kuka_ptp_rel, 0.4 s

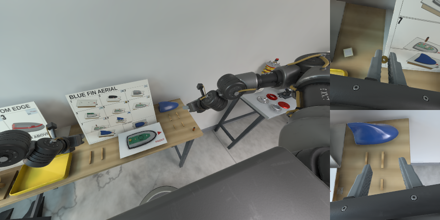R joints 100 61 -118 133 -43 -42 -46, 511 -307 146, 65 14 -74, 21 -98 0, 50. L joints 93 55 -121 126 -37 -51 -43, 534 311 96, 68 -4 -73, -8 -100 -1, 13. Torso joints 782. Base. Camera 123 -25 626, 63 -22 -75, -32 -95 0

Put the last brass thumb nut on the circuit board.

R: PTP_REL {A1 0.27, A2 -0.10, A3 -0.04, A4 0.30, A5 -0.39, A6 -0.12, A7 0.51}
L: PTP_REL {A1 0.36, A2 -13.70, A3 -0.96, A4 4.48, A5 -5.13, A6 -5.21, A7 10.42}
L: GRIP(9.2)
